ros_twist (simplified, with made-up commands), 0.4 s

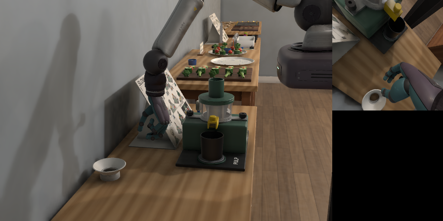R 564 68 146, 63 7 -77, -77 -7 -64, 20, tips 15 29 124, 24 64 126, 7 65 125, -10 40 66, -21 39 59. Base. Camera 198 1226 603, 23 -92 -30, -97 -24 -3

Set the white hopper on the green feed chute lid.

twist: {linear: {x: 0.068, y: 0.081, z: -0.155}, angular: {x: -0.02, y: -0.22, z: 0.09}}
gripper: {position: 0.020}
thumb: {thumb_x: 0.000, thumb_y: 0.000, thumb_z: 0.000}
index: {index_x: 0.000, index_y: 0.000, index_z: 0.000}
middle: {middle_x: 0.000, middle_y: 0.000, middle_z: 0.000}
ring: {ring_x: 0.000, ring_y: 0.000, ring_z: 0.000}
little: {little_x: 0.000, little_y: 0.000, little_z: 0.000}
cmd_vel: {linear: {x: 0.000, y: 0.000}, angular: {z: 0.000}}
